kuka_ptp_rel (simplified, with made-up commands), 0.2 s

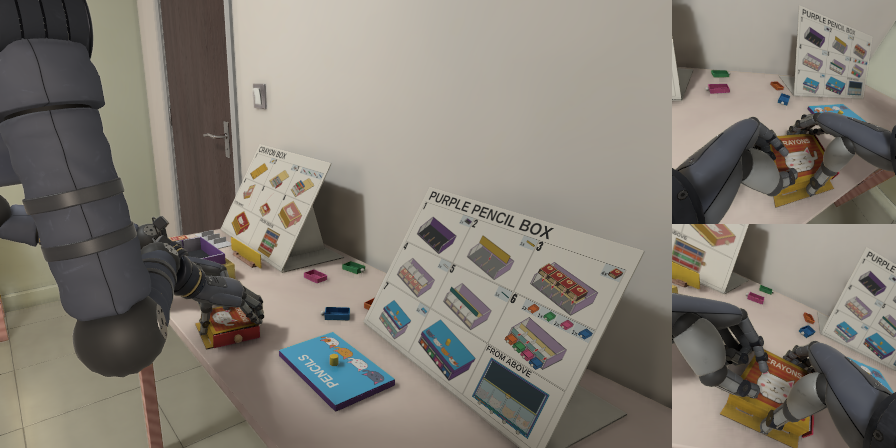R joints 2 15 -53 98 -34 -68 92, 421 -51 25, 22 16 -96, 90 -42 14, 92, tips 15 -7 125, 21 100 125, 3 100 125, -12 100 121, -26 95 107. L joints 10 20 -38 80 81 -39 -10, 426 -6 42, -31 -70 -64, -92 40 0, 11, tips 16 -28 124, 15 -64 125, 7 -43 74, -10 -40 66, -21 -39 60. Torso joints 814. Base. Camera -131 -782 506, 74 60 -29, 63 -77 0

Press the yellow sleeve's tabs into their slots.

R: PTP_REL {A1 0.04, A2 -0.12, A3 -0.03, A4 -0.04, A5 -0.04, A6 -0.07, A7 -0.04}
R: GRIP(76.4)
R: SET_thumb({thumb_x -0.1, thumb_y -1.2, thumb_z -0.1})
R: SET_little({little_x -0.5, little_y 1.4, little_z -0.2})
L: GRIP(7.1)
